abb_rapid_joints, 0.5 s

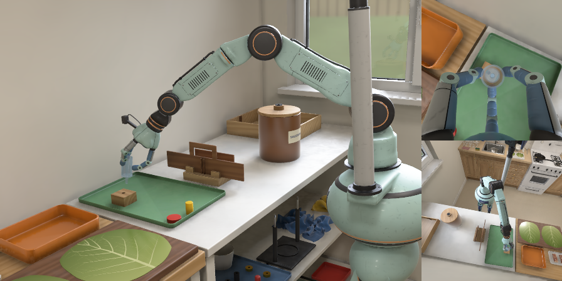R joints -28 47 77 0 15 119, 667 364 143, 53 31 -79, 7 -94 -33, 36, tips 0 -25 146, 24 15 146, -21 13 146. Torso joints 319. Base. Camera -484 1446 666, 57 -77 -29, -81 -59 -5
MoveAbsJ [-28.1,46.6,76.6,-0.4,15.1,119.4], vmax, fine, tool0;
g_MoveTo 36.1;
Set_thumb [0.0,-25.1,146.4];
Set_index [24.4,14.8,146.1];
Set_middle [-20.9,12.7,145.7];
Set_torso [319.3];
Set_base [0.0,0.0,0.0];

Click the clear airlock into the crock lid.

MoveAbsJ [-24.2,31.8,87.5,-1.8,19.2,121.0], vmax, fine, tool0;
g_MoveTo 20.5;
Set_thumb [0.0,-15.1,142.4];
Set_index [13.3,4.7,141.0];
Set_middle [-12.8,7.7,141.7];
